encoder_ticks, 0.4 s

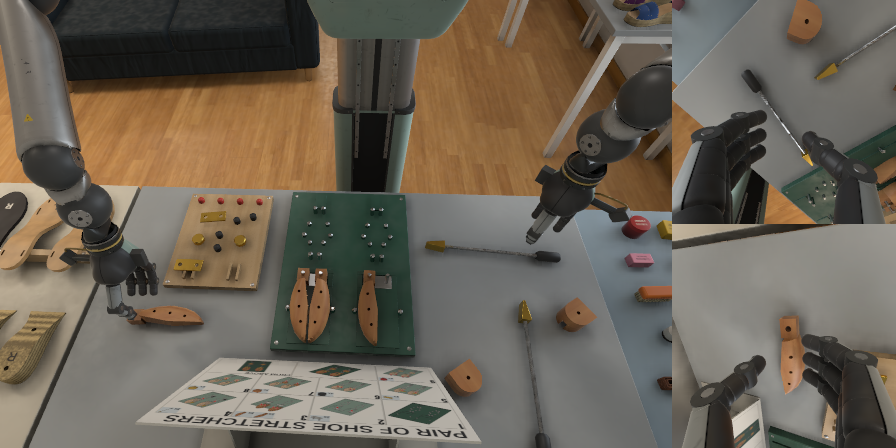R joints 82 70 -116 92 -41 -8 -75, 525 -474 63, 29 2 -96, -96 -7 -29, 42, tips 0 -30 145, 23 28 146, 0 29 147, -23 29 147. L joints 89 67 -109 127 -74 -12 -74, 377 316 147, 0 0 -100, 74 -67 0, 40, tips 0 30 145, 23 -28 147, 0 -28 147, -23 -28 147. Torso joints 902. Base. Camera 814 -42 775, -57 -5 -82, -5 100 -2
2981,2848,730,3089,1587,1955,1192,42,0,-30,145,23,28,146,0,29,147,-23,29,147,3066,2815,805,3492,1206,1908,1201,40,0,30,145,23,-28,147,0,-28,147,-23,-28,147,902,0,0,2048

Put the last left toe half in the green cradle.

2978,2851,729,3093,1596,1950,1190,42,0,-31,145,23,29,146,0,29,146,-23,29,147,3059,2834,787,3482,1228,1895,1202,40,0,30,144,23,-28,147,0,-28,147,-23,-28,146,902,0,0,2048
